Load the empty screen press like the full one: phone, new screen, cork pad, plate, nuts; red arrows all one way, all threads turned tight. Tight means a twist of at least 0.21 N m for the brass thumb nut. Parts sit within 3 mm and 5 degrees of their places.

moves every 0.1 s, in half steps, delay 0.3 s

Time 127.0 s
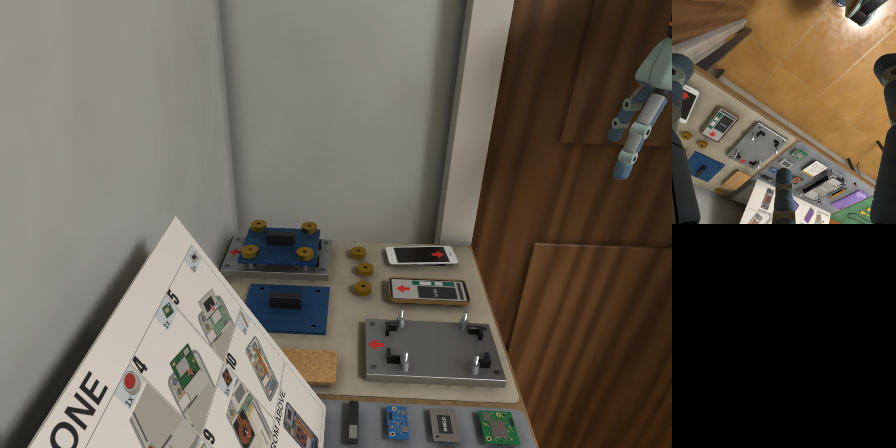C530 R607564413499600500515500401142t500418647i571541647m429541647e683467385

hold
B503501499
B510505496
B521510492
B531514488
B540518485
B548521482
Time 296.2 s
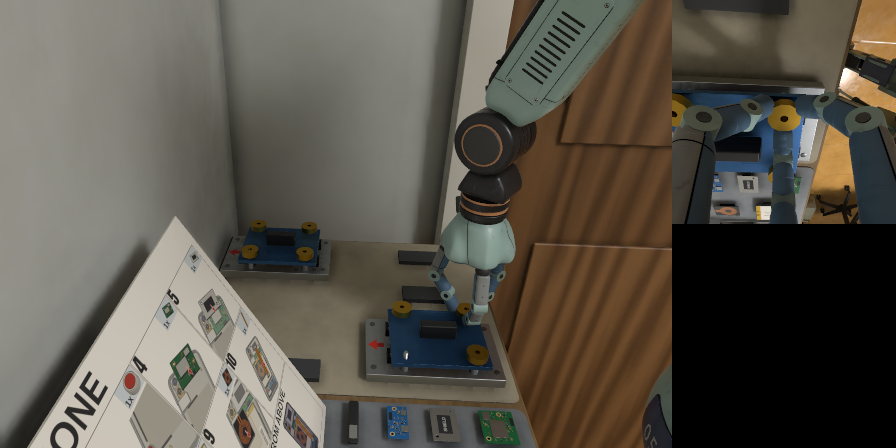C530 R548615395500600500587500451022t500482647i516510646m482509646e584478367

R502496499500440500500t500497500i502501500m497502500
R500496500500416500500t500495500i504503500m496503500
R500494500498396501500t500495499i505503500m496503500
R500496500498388501500i503501500m499501500
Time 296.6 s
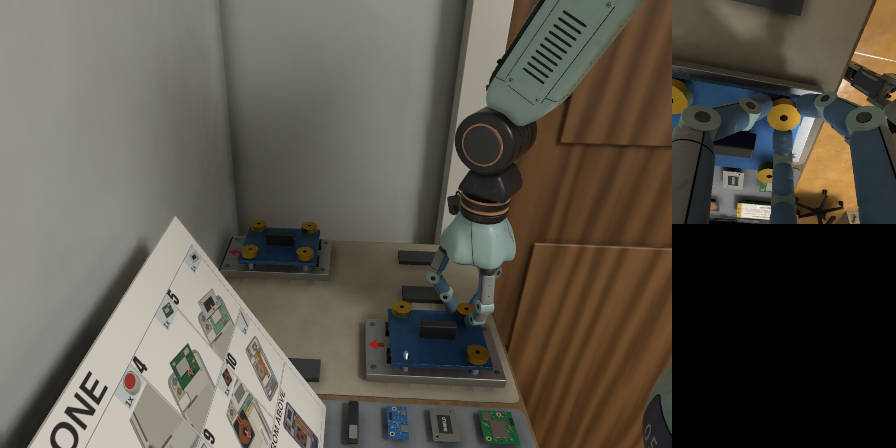C530 R548615395500600500595500470025t500480647i517510647m481510647e585478367

R500498500500386500500t500499500
R498500501500386500500m501500500
R498500501498388501500
R500500500498386501500
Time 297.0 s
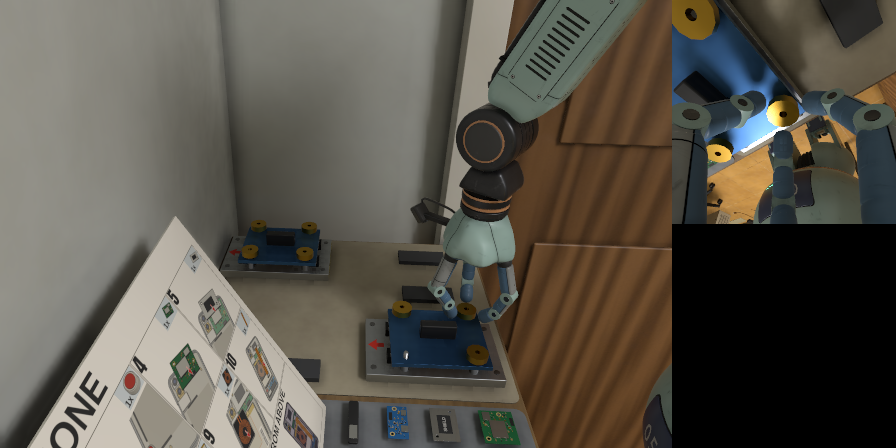C530 R548614394500600500589500546035t500475647i522513647m478512647e585477366

R500500500498386501500
R500500500500386500500
R500500500500388500500
R500500500498386501500
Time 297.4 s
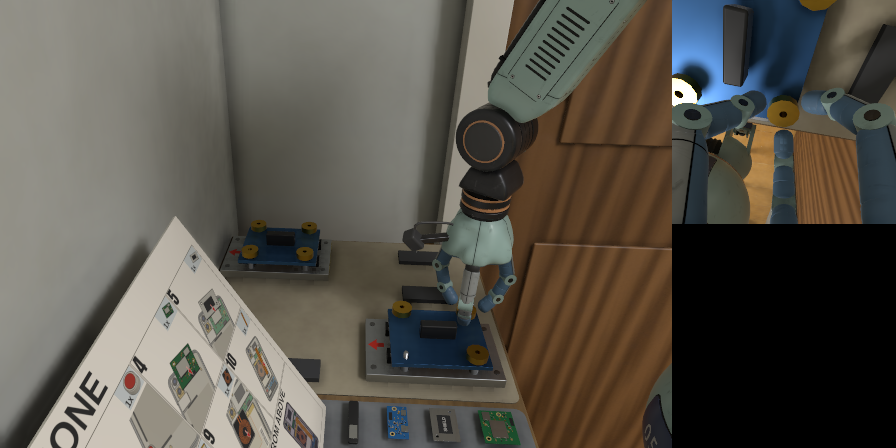C530 R548614394500600500522500598034t500475647i522512647m478512647e585477366

R500500500498386501500
R500500500500386500500
R500500500500386500500
R500500500500386500500
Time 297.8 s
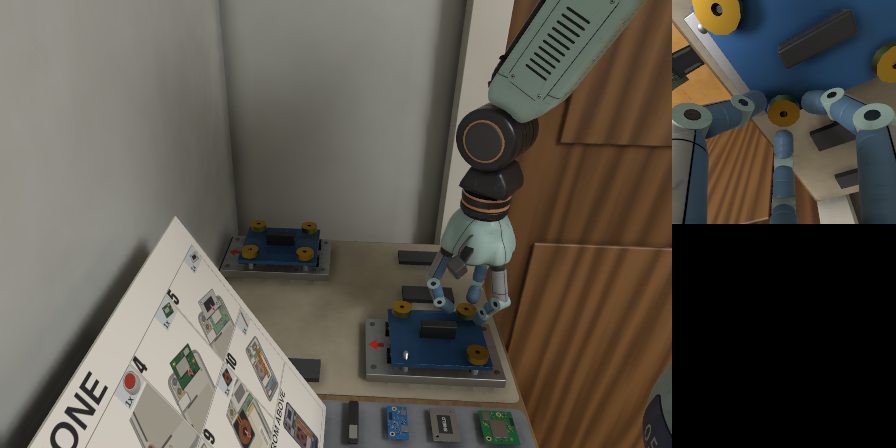C530 R548614394500600500441500581034t500475647i522512647m478512647e585477366

R500500500500388500500
R500500500499388498500
R500502500499386498500
R500500500498386501500
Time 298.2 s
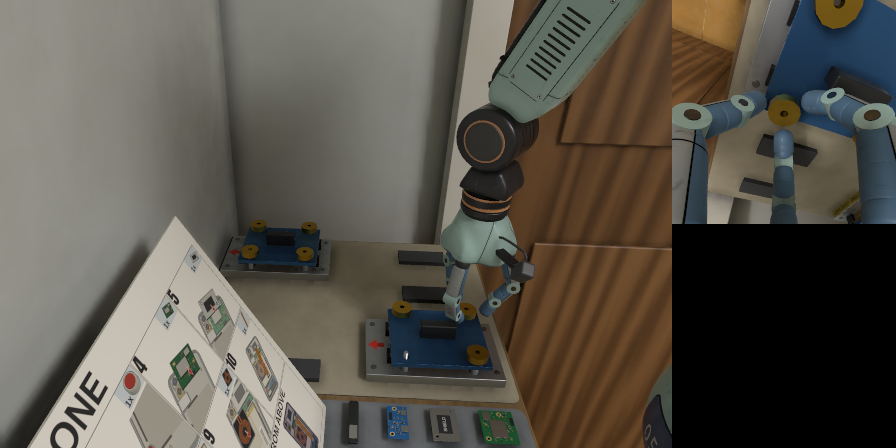C530 R548614394500600500400500507034t500475647i521512646m478512647e585477366

R500500500498386501500
R500500500500386500500
R500500500500388500500
R500502500498386501500
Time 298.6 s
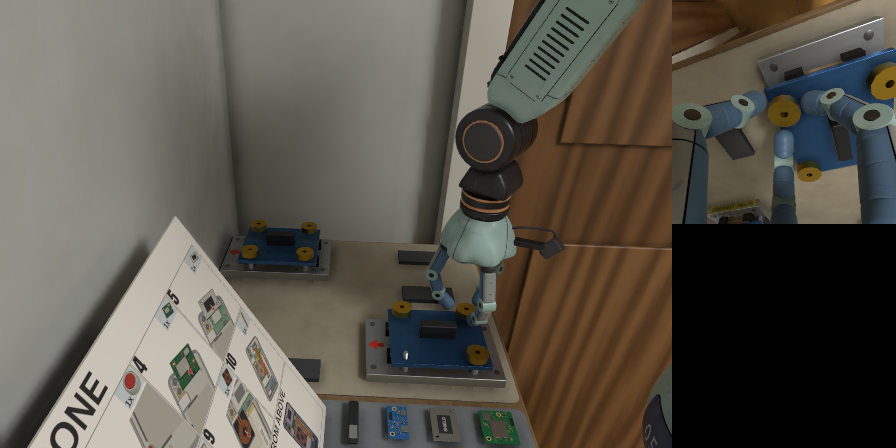C530 R548614394500600500430500428034t500475647i521512646m478512647e585477366

R500504500498388501500
R500506500500386500500
R500506500500394500500
R502504499500432500500
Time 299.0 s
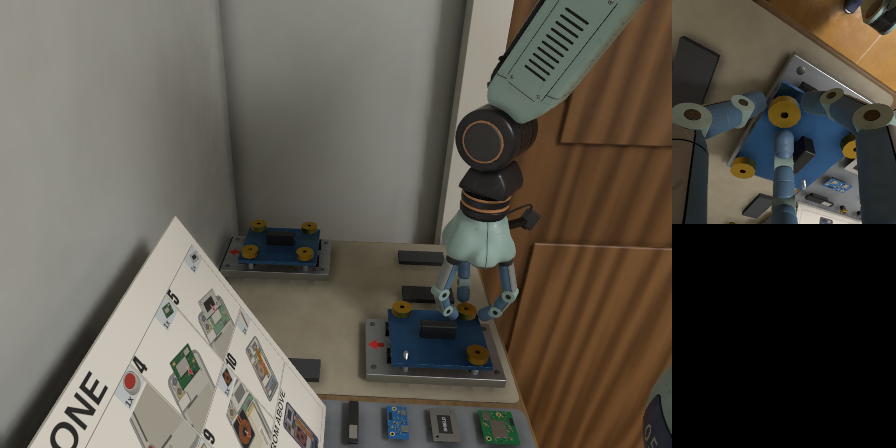C530 R548614394500600500509500400034t500475647i521512646m478512647e585477367

Rm499505501
hold
hold
R500500500500500500500t500506500i496498500m504498500
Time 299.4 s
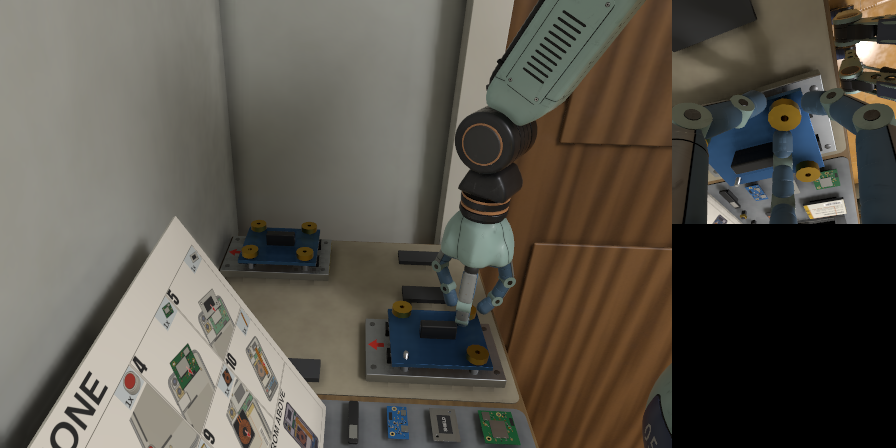C530 R548615395500600500565500424033t500475647i521512646m479511646e585478367

hold
Rt500506500i496498500m504498500
Rt500506500i496498500m504498500
Rt500502499i499500500m501500500
Rt500505497i494497497m506496497
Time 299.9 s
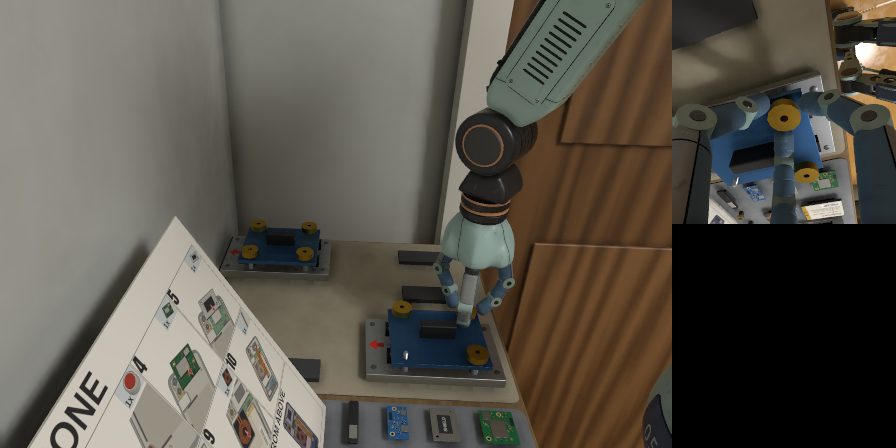C530 R548615394500600500565500424027t500479647i519511647m481511647e584478367

Rt500509495i489493494m511493494
Rt500512494i486492492m514492492
R500500500500502500500i487492493
R500498500500516500500
R499498498500532500500i488492494
R500498500500554500500
R502498499500576500500t500511495i486494494m511490494
